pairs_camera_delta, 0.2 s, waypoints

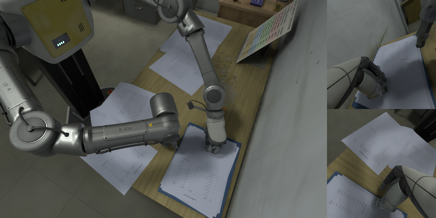R 28 146 739, 54 67 51, -69 0 73, 14, tips 15 29 134, 17 72 135, 7 47 80, -11 43 71. L 188 151 775, 1 57 82, -18 -81 56, 9, tips 17 -38 134, 26 -63 135, 7 -63 135, -11 -44 71. Base. Camera 761, 0 -53 -85

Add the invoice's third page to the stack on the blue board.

R: position x=-4 y=-2 z=-1 rotation rx=-0.1 ry=+0.0 rz=+0.2 grip=-1 thumb thumb_x=+0 thumb_y=+0 thumb_z=+0 index index_x=-1 index_y=+0 index_z=+0 middle middle_x=+0 middle_y=+0 middle_z=+0 ring ring_x=+0 ring_y=+0 ring_z=-1 | L: position x=+0 y=+1 z=+2 grip=+2 thumb thumb_x=+0 thumb_y=+2 thumb_z=+0 middle middle_x=+0 middle_y=+0 middle_z=+0 ring ring_x=+0 ring_y=+0 ring_z=+0 | base forward=+0 left=+0 turn_left=+0.0
